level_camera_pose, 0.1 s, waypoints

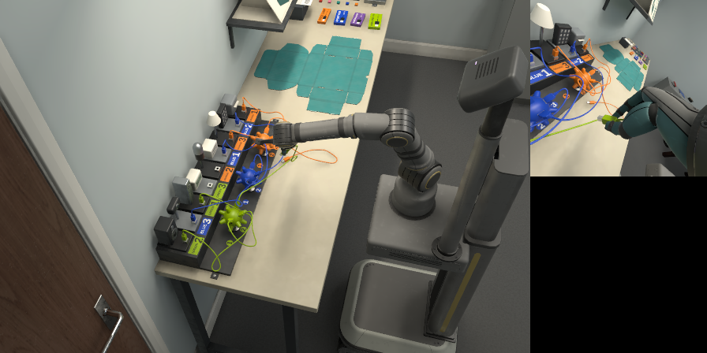R -17 1261 1159, -9 100 2, 28 0 96, 2, tips 16 29 104, 13 50 106, 6 38 52. Base. Camera 1491, -5 77 64, 100 7 0
R496815540491600502528500596002t500500500i500500500m500500500 B500500500

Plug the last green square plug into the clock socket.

R496815540492600502527501596000t501508498i501493498 B547527501
